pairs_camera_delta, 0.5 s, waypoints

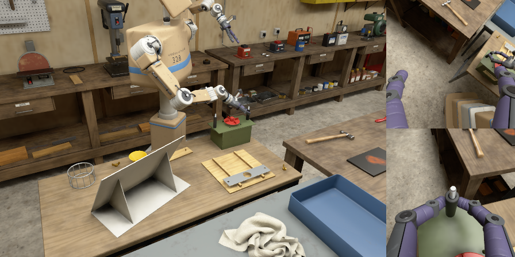R 323 -99 1709, 79 43 44, 21 49 -85, 12, tips 0 -13 146, 0 15 146. L 275 -576 1893, 53 85 0, -38 23 -90, 126, tips 0 75 146, 0 -74 147. Base. Camera 924, 1 -87 -49

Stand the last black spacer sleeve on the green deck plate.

R: position x=-5 y=-10 z=-7 rotation rx=+0.0 ry=+0.0 rz=+0.0 grip=+20 thumb thumb_x=+0 thumb_y=-13 thumb_z=+0 index index_x=+0 index_y=+12 index_z=+1 | L: position x=+0 y=+0 z=+0 rotation rx=+0.0 ry=+0.0 rz=+0.0 | base forward=+0 left=+0 turn_left=+0.0
